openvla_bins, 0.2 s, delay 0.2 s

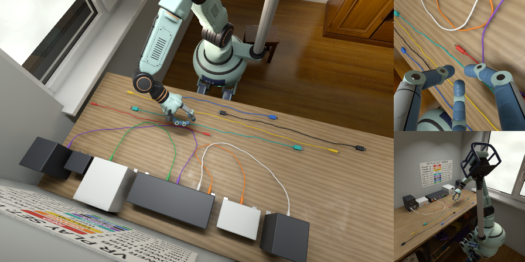R -30 -51 866, 64 51 58, -68 3 73, 17, tips 0 -16 146, 15 8 147, -14 8 146. Base. Camera 1649, -6 -41 -91

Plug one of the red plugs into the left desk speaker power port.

128 128 128 128 128 128 31 128 128 128 128 128 128 128 128 128 128 129 128
